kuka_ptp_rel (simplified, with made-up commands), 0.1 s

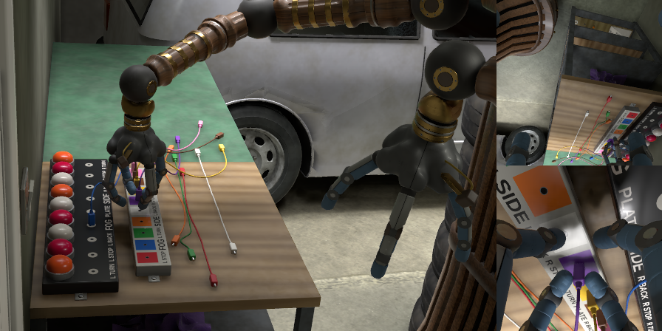R joints 42 76 -101 83 76 -80 110, 745 -257 55, -2 -5 -100, 42 -91 4, 47, tips 0 -34 179, 34 0 179, -10 33 177, -32 8 177. L joints 99 97 -84 143 -75 78 102, 394 367 322, 5 -20 -98, 53 83 -15, 195, tips 0 110 179, 110 0 179, 0 -110 179, -110 0 179. Torso joints 452. Base. Camera 891 1336 885, -23 -88 -42, -97 21 10

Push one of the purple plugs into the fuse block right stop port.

R: GRIP(46.6)
R: SET_middle({middle_x 1.6, middle_y 0.1, middle_z -0.3})
R: SET_ring({ring_x -1.4, ring_y -3.3, ring_z -0.4})
